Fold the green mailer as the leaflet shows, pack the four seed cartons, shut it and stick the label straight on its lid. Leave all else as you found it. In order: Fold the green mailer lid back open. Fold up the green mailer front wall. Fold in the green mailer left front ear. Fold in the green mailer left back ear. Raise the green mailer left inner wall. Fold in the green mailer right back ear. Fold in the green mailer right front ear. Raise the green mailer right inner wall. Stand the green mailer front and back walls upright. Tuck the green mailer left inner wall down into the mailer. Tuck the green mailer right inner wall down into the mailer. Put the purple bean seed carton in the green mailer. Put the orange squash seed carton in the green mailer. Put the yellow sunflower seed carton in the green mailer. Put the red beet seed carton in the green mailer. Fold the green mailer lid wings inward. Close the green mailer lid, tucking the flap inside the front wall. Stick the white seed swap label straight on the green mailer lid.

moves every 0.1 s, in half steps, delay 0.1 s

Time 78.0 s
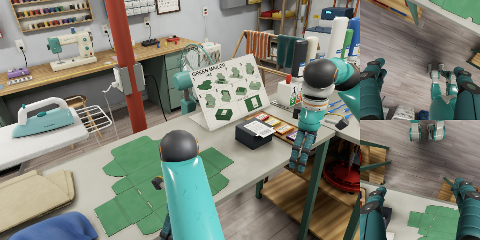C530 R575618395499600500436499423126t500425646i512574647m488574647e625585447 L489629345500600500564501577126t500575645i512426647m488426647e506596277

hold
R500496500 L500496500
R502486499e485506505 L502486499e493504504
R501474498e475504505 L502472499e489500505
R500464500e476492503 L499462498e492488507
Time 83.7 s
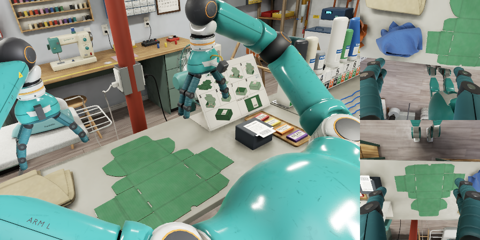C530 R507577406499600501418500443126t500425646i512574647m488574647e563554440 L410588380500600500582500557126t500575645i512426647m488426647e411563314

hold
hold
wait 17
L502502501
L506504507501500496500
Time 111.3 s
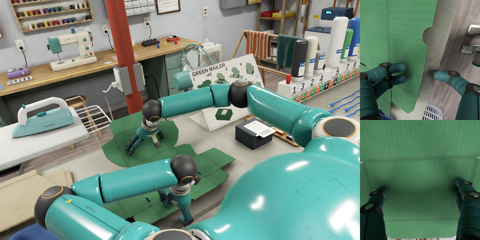C530 R449647465472585545416500446126t500425646i512574647m488574647e541590442 L477664390480595525557532424046t500532629i512469630m488469630e419606350

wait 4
L502498499
L501498498
hold
hold
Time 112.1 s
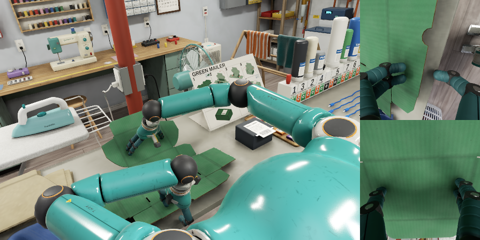C530 R449647465471585545416500446126t500425646i512574647m488574647e541589442 L478664390480595525557532424046t500532629i512469630m488469630e419606350

hold
L492500515
L483500528
L479500533
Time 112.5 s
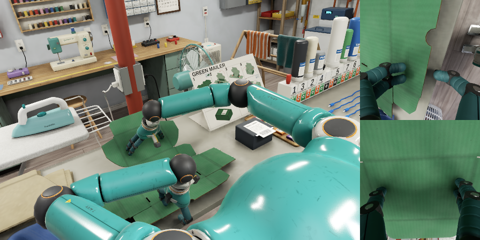C530 R449647465471585545416500446126t500425646i512574647m488574647e541589442 L477664392480595525557532424046t500532629i512469630m488469630e419606350

R501498498 L480500531502500499500
R512482484 L487500520
R524470468495500497500
R541490455485500490500
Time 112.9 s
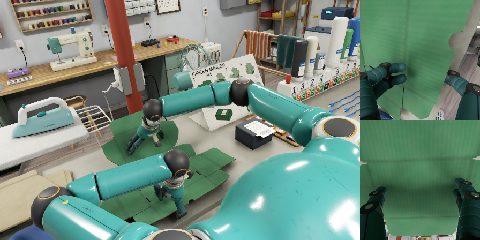C530 R451644462471585544416500446126t500425646i512574647m488574647e542588442 L473664397480595526557532424046t500532629i512469630m488469630e418605349

R552522445475500485500
R558538443470500482500
R558538443467500481500e522508510
R558536443467500481500e522512510
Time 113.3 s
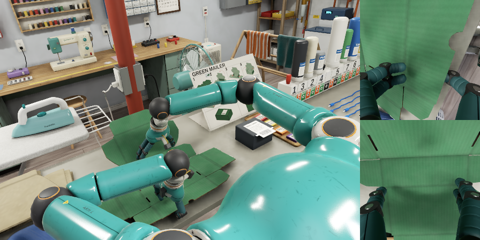C530 R462649450482594527416499446126t500425646i512574647m488574647e547589445 L473664397481595526557532425046t500532629i512469630m488469630e418605349

R556538442470500482500e519520509 Le501492502
R551542447472500483500
R542540458477500486500 L500498500
R524546476485500492500
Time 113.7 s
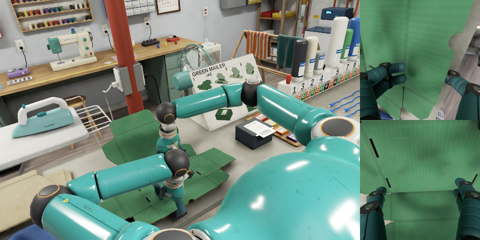C530 R474657438494600506416498446126t500425646i512574647m488574647e551592447 L473664397481595526557532425046t500532629i512469630m488469630e418604349

R507544494495500497500
R500542500
R500534500
R502528501
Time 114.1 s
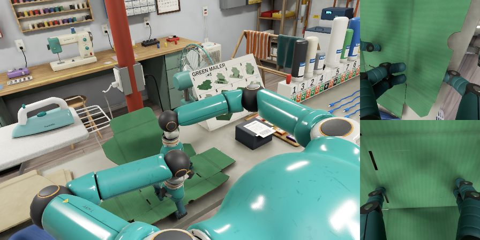C530 R476665435496600502416498446126t500424645i512574647m488574647e552597447 L473664397480595526557533425047t500533631i512469630m488469630e418604349

hold
hold
Rt500503501 L491472513502510501500t500498498
L481448528505522503500
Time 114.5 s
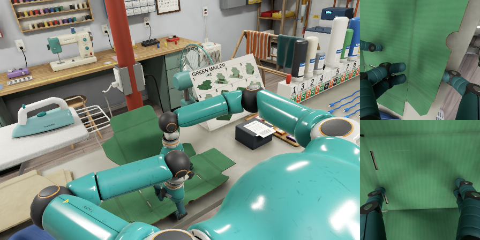C530 R476665435497600502416498446126t500423645i512574647m488574647e552598447 L473664397480594526556533424048t500534631i512469630m488469630e418604349

Ri500499500 L475444543507528504500t500497497
L474456552507528504500t500496497
Rt500504502 L476470551514526506500t500495497
L477482549521522508500
